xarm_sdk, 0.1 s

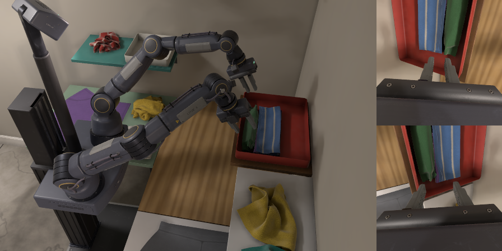R 685 10 1252, 50 7 -86, 87 -5 50, 57. L 698 243 1252, 48 -13 -86, -87 5 -49, 21. Base. Camera 647 -918 2154, -13 70 -70, 99 16 -2
right.set_servo_cartesian([685.0, 9.8, 1252.3, 150.0, -4.8, 89.6])
right.set_gripper_position(440)
left.set_servo_cartesian([698.3, 243.2, 1251.9, -150.3, -5.2, -96.3])
left.set_gripper_position(165)
base.move(0.0, 0.0, 0.0)

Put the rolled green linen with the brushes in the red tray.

right.set_servo_cartesian([672.3, 4.8, 1271.1, 149.1, -4.7, 89.7])
right.set_gripper_position(488)
left.set_servo_cartesian([685.7, 249.3, 1270.9, -149.2, -5.1, -96.4])
left.set_gripper_position(431)
base.move(0.2, 0.0, 0.0)
